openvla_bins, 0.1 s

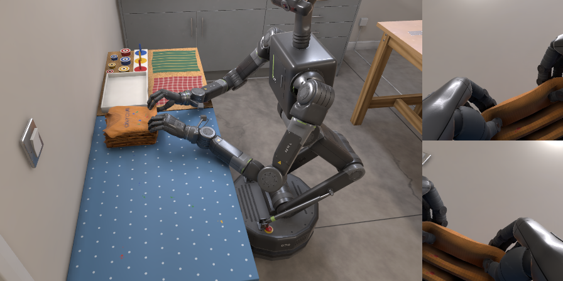R -252 -135 1403, -77 63 -12, -41 -62 -67, 4, tips 17 41 123, 21 60 126, 4 60 125, -13 56 122, -28 57 109. L -234 -62 1323, -89 14 44, 42 64 64, 3, tips 17 -41 123, 21 -59 125, 4 -59 124, -13 -55 122, -27 -56 109. Base. Camera 1714, 2 -75 -66

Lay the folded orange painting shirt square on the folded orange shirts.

127 127 127 128 128 128 0 127 122 130 128 132 129 128 130 128 128 130 128 128 130 128 128 128 128 128 128 128 0 128 128 128 128 128 128 128 128 128 128 128 128 128 128 128 128 128 128
